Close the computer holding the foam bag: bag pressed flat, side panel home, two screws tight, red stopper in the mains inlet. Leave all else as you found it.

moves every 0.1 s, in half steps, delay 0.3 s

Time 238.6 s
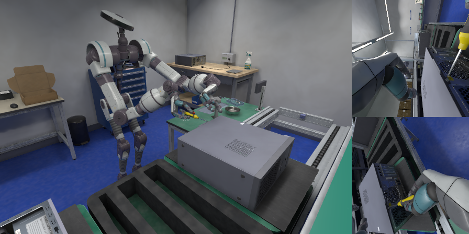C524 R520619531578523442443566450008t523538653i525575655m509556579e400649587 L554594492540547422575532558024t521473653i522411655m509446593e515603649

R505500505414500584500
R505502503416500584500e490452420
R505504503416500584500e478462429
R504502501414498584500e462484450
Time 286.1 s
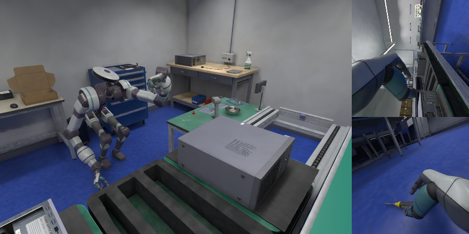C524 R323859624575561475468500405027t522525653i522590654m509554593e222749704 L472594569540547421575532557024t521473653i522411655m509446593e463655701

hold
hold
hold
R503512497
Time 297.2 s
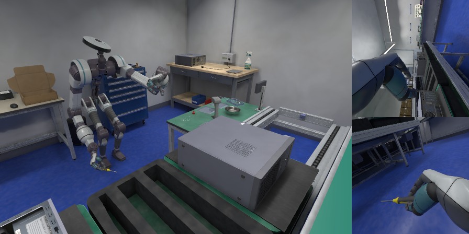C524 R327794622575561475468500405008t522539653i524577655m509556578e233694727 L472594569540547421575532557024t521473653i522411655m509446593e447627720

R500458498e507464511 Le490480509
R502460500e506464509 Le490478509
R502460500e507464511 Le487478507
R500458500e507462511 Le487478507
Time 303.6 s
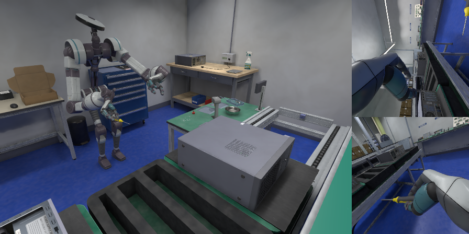C524 R390644580567561458446501416007t524539653i524577655m509556578e276660666 L472594569540547421575532557024t521473653i522411655m509446593e433603726

R561416472500508500500
R561414472500508500500
R558414470500510500500
R559416472500510500500e596446465
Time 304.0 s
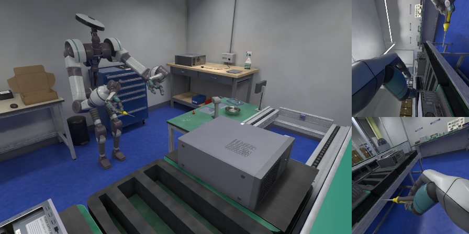C524 R404624573563561452440500420007t524539653i524577655m509556578e296653656 L472594569540547421575532557024t521473653i522411655m509446593e433603726

R559418472500510500500e588442465
R550430477500508500500e574446473
R539444482500506498500e557456479
R526460487500504498500 L498500500
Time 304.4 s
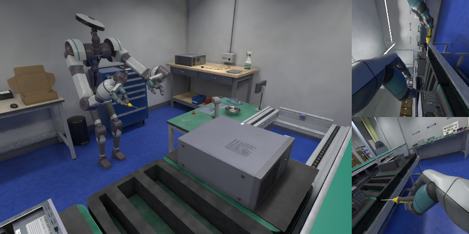C524 R415608567560562449435500424007t524539653i524577655m509556578e317642649 L472594569540547421575532557024t521473653i522411655m509446593e433603726

R518470491498504500500
R509484496
Rt501521494
hold
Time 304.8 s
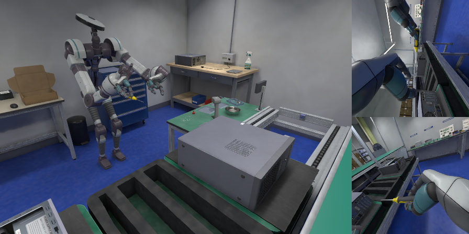C524 R422598564558562446431501427007t524539653i524577655m509556578e326634646 L472594569540547421575532557024t521473653i522411655m509446593e433603726

hold
B501500500
B505500500
B514501500
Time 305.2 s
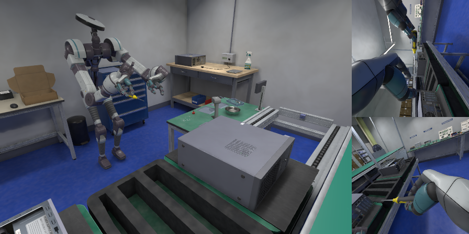C524 R423596563557561445431500428008t523539653i524577655m509556578e327634646 L472594569540547421575532557024t521473653i522411655m509446593e433603726

R503502497 B524501499
B533501499
B542502499
R503504495 B550502499
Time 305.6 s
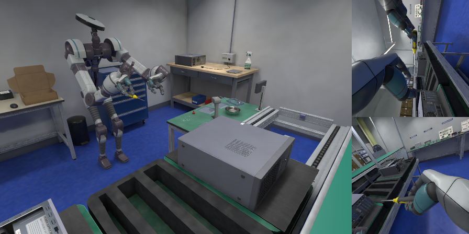C524 R425595562557561445431500428008t522539653i524577655m509556578e330634642 L474593567540547421576532557024t521473653i522411655m509446593e437603722

B556502499
B561502499
B566503499
B569503498
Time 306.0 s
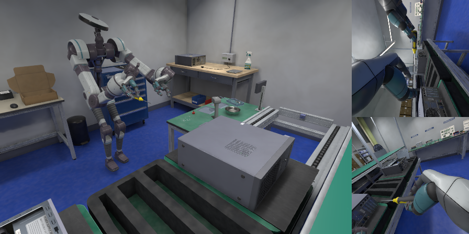C524 R439596548557561445431500428008t522539653i524577655m509556578e345634629 L488594554540547421576532557024t521473653i522411655m509446593e452603709

B571503498
B571503499
B570503499
B568503499
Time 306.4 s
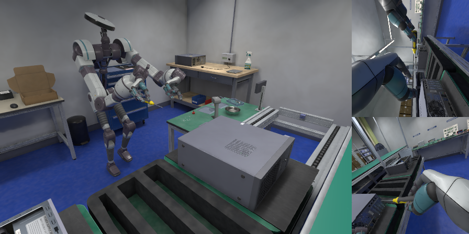C524 R459596529557561445430500428008t522539653i524577655m509556578e366634610 L508594534539547421576532557024t521473653i522411655m509446593e473603689

B565502498
B561502498
B555502499
B548502499
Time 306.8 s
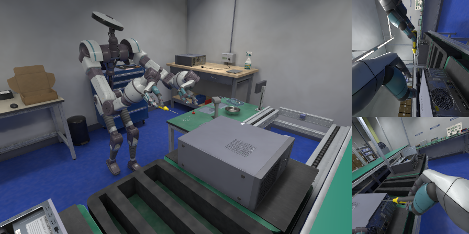C524 R481596509556561445430500428008t522539653i524577655m509556578e387634590 L530594514539547421576532557024t521473653i522411655m509446593e495602669

B540502499
B532502499
B522501500
B513500500
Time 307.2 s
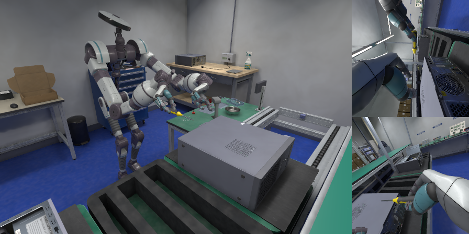C524 R497597493556562445430500429008t522539653i524577655m509556578e403634576 L546595497539547421576532556024t521473653i522411655m509446593e510602654

hold
hold
hold
hold
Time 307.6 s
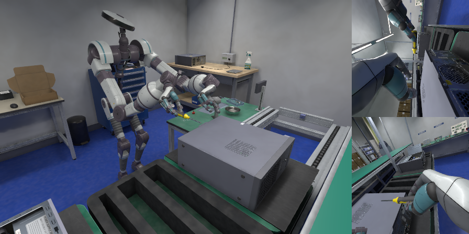C524 R503597487556562445430500429008t522539653i524577655m509556578e407634571 L552595492539547421576532556024t521473653i522411655m509446593e515603650

hold
hold
hold
Rt503521493
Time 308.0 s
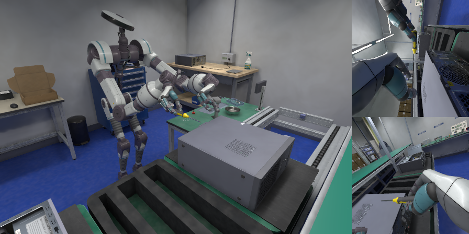C524 R502596488556561445430500429008t522539653i524577655m509556578e407634572 L551594493539547421576532556024t521473653i522411655m509446593e515603650

hold
hold
R508508490
R513516480
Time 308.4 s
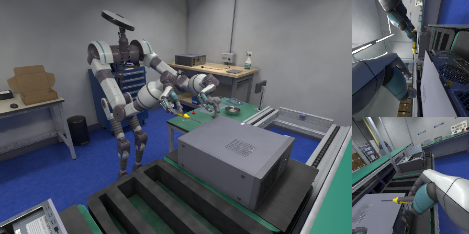C524 R502596487556561445430500429007t522539653i524577655m509556578e407634572 L551594492539547421576532556024t521473653i522411655m509446593e515603650

R521524470
R525528462
R527532460498500499500
R527532460
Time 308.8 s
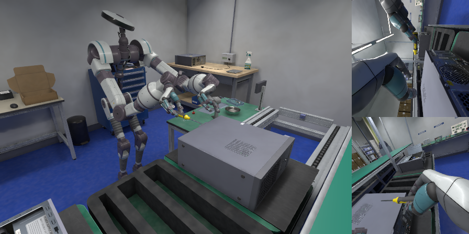C524 R504598485556561445430500429007t522539653i524577655m509556578e408633571 L551594492539547421576532556024t521473653i522411655m509446593e515603650

R523528467
R518520473500502498500e504490491
R511514481
R507510486
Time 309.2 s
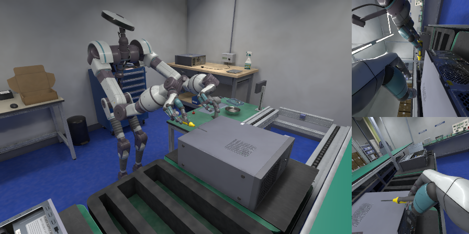C524 R510605476556561444430500429007t522539653i524577655m509556578e410630570 L551594492539547421576532556024t521473653i522411655m509446593e515603650

R505506495
hold
hold
hold
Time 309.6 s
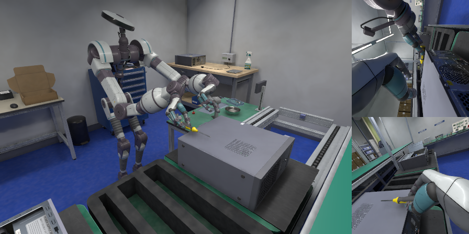C524 R513608472556561444429500430007t522539653i524577655m509556578e411629569 L551594492539547421576532556024t521473653i522411655m509446593e515603650

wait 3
R501510498497500497500
R503518497495500495500
R502518500
R502504500498498499500
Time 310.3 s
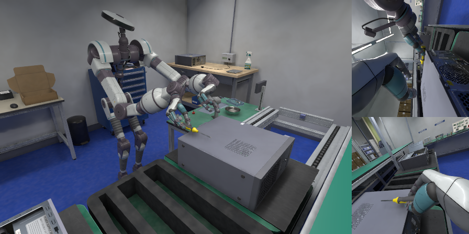C524 R513608472556560443429500430007t522539653i524577655m509556578e411629569 L551594492539547421576532556024t521473653i522411655m509446593e515603650

hold
hold
hold
R500500500
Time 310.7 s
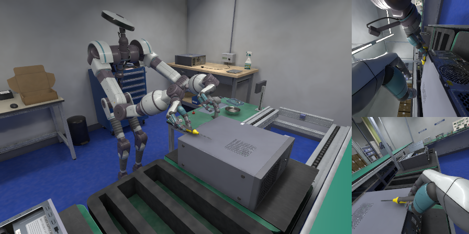C524 R513611472558558442429500429007t522539653i524577655m509556578e409631569 L551594492539547421576532556024t521473653i522411655m509446593e515603650

R500502500
R500506500
R500508500
R500508500
R500508500
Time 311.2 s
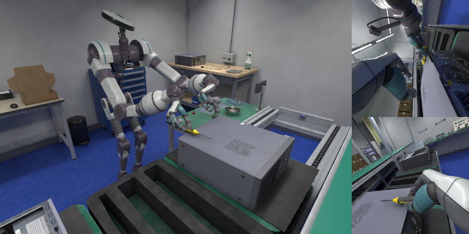C524 R513612472558558442430500429007t522539653i524577655m509556578e409631570 L551594492539547421576532556024t521473653i522411655m509446593e515603650

R500506500
R500500500
hold
hold
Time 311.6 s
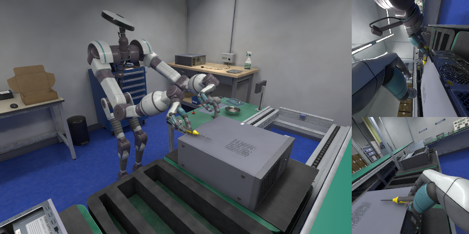C524 R513613472558557442430500429007t523539653i524577655m509556578e409631570 L551594492539547421576532556024t521473653i522411655m509446593e515603650

hold
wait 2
R500500500
hold
hold
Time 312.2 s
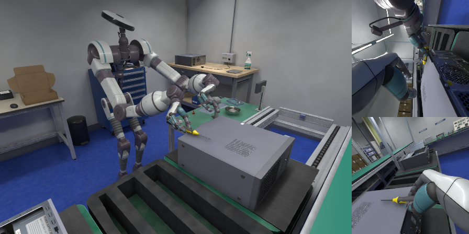C524 R513612472558558442430500429007t523539653i524577655m509556578e409631570 L551594492539547421576532556024t521473653i522411655m509446593e515603650

Rt501511497i501489497
Rt499500500i500499500
Rt500499500i500501500
hold
Rt501500500i500501500
Rt500499500
Rt500495500i499505500m500500501
Rt499493500i499507500m500499506
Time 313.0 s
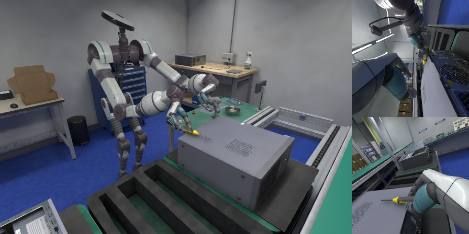C524 R513612472558558442430500429011t523536653i524579655m509556578e409631570 L551594492539547421576532556024t521473653i522411655m509446593e515603650

Rm500500507
Rt499498500i499503500m500500507
Rm500500507
Rm500500503
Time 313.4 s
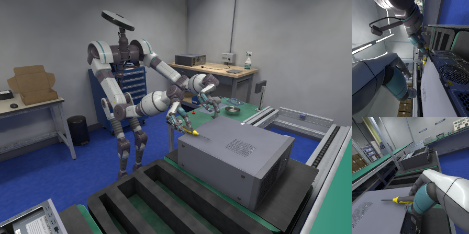C524 R513612472558558442430500429018t522531653i523584655m509555582e409631570 L551594492539547421576532556024t521473653i522411655m509446593e515603650

Rm500500503
Rm499500503
hold
hold
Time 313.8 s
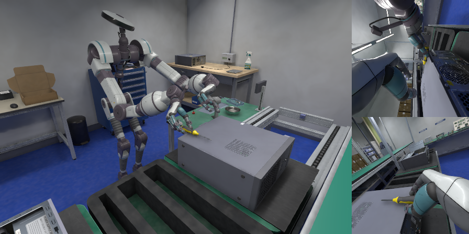C524 R513612472558558442430500429020t522530653i522586655m509555591e409631570 L551594492539547421576532556024t521473653i522411655m509446593e515603650

R490494509m500499502
R480488520500502498500
R472488528494502493500
R471492530486500487500
R474500527481500482500
R477506522478500479500
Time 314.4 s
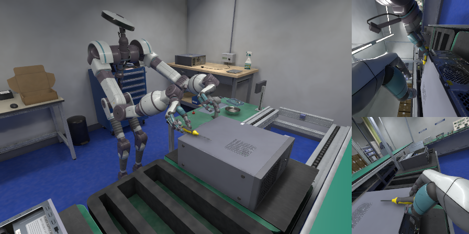C524 R511611474558557442429500429020t522530653i522586655m508554593e407634572 L551594492539547421576532556024t521473653i522411655m509446593e515603650

R480510520475502475500e445538518
R480510520475502475500e436528500
R484508519478500479500e438516483
R487506514483500484500e445504473
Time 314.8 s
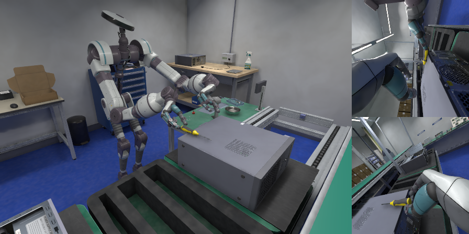C524 R505610480565540435429500429019t522530653i522586655m508554593e396643577 L551594492539547421576532556024t521473653i522411655m509446593e515603650

R490506509489500488500e458500474
R493504506492500492500e470498481
Re483498490
R500500502498498499500
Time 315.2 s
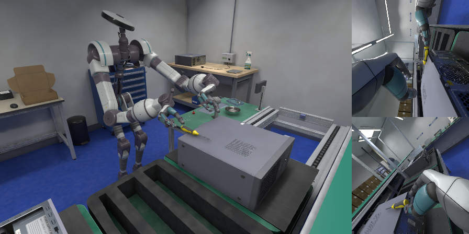C524 R502611483568521430429500430019t522530653i522586655m508554593e385645572 L551594492539547421576532556024t521473653i522411655m509446593e515603650

hold
hold
hold
Rt500495501i501506501m500500505
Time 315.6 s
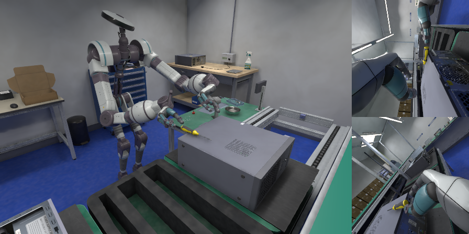C524 R502611484569517430429500430019t522530653i522586655m508554593e383644571 L551594492539547421576532556024t521473653i522411655m509446593e515603650

Rt499482502i500520502m499507527
Rt500467501i507533501m498535552
Rt500464498i510534498m499565553
Rt501472496i509522497m501561532
Ri505511497m503543509
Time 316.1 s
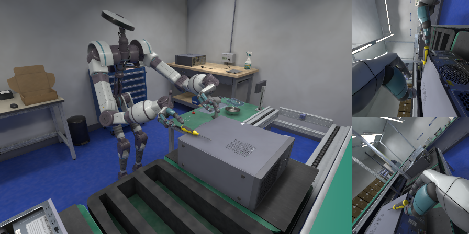C524 R502611484570517430429500429038t521520655i523599657m508556610e383644571 L551594492539547421576532556024t521473653i522411655m509446593e515603650

Rm502520501
Rm501510500
hold
Rt500503501i501502499
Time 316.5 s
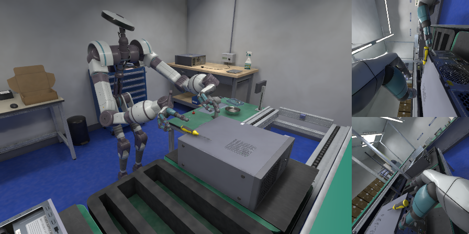C524 R502611484570517430429500429118t522487652i533627655m508624655e383644571 L551594492539547421576532556024t521473653i522411655m509446593e515603650

R501500498t500510502i501499500m500496500
R503500495t500513502i501496500m500493500
R506502492t499514501i500495499m500490500
R508502492t499511500i500497498m500489500
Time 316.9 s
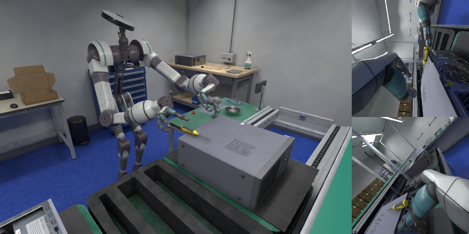C524 R502611484569517430429500429117t522489652i533622656m509630655e383644571 L551594492539547421576532556024t521473653i522411655m509446593e515603650

R510502491t499510500m500489500
R510500491t500510500i500497499m500489500
R510500491t500511500i500494500m500489500
R510500489t500510500i500490500m500489500
